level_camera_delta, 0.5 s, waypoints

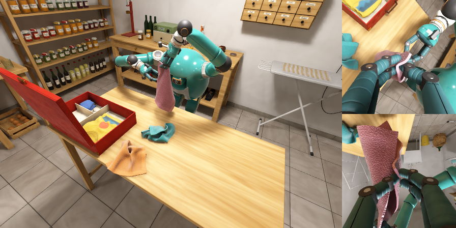R -53 498 962, 80 35 -48, 51 -1 86, 0, tips 0 -8 147, 12 7 147, -12 9 148. L -26 363 881, -42 88 24, -9 -30 95, 0, tips 0 5 145, 12 -4 146, -12 -4 147. Base. Camera 714, 3 63 78, 100 -5 0

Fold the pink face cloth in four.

R494498498502500503501t500530482i500476488m500476487 L504504496507482493500t500475484i500521488m500522487 B501500500
